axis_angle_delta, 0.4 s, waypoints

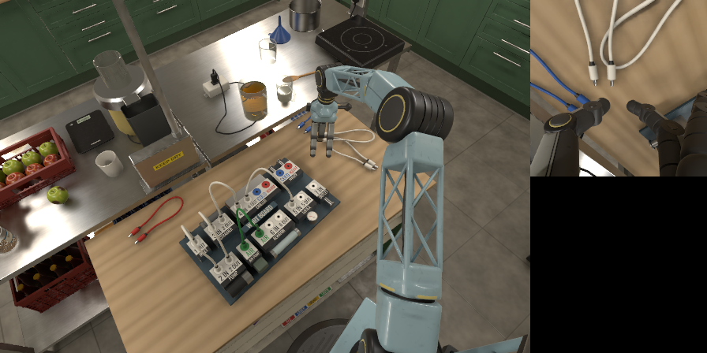R 648 -612 87, 5 5 -100, -62 79 1, 27, tips 0 -26 176, 30 122 159, 0 24 178, -30 122 159. Base. Camera 194 151 1087, 40 -39 -83, -76 -65 -7

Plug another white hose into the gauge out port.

position: -1.8 -2.8 0.3; rotation: -0.49 0.60 -0.63 5.6; gripper: 2.6; thumb: 0.0 0.0 0.0; index: 0.0 0.3 -0.3; middle: 0.0 0.1 0.1; ring: 0.0 0.3 -0.3
base: 0.0 0.0 0.0
